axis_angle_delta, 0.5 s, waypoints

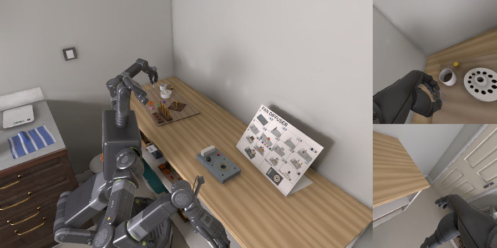R 299 -602 184, 0 0 -100, 70 -72 0, 96, tips 15 -12 123, 21 106 124, 4 106 125, -13 107 122, -28 104 102. L 345 822 96, 0 0 -100, -70 -72 0, 20, tips 15 -29 124, 24 -65 125, 6 -64 125, -9 -40 59, -21 -39 54. Base. Camera 90 -1040 1033, 22 78 -59, 96 -28 -1

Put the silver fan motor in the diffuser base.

right position: -0.1 0.0 0.0; rotation: 0.80 -0.59 0.15 0.1; thumb: 0.0 0.0 0.0
left position: 2.9 -14.4 0.8; rotation: -0.01 0.00 -1.00 13.6; gripper: 0.6; thumb: 0.1 -1.6 -0.4; index: -0.1 0.7 -0.3; middle: 0.0 0.8 -0.3; ring: -0.1 -0.2 -0.3; little: 0.0 -0.1 -0.2
base: 0.0 0.0 0.0
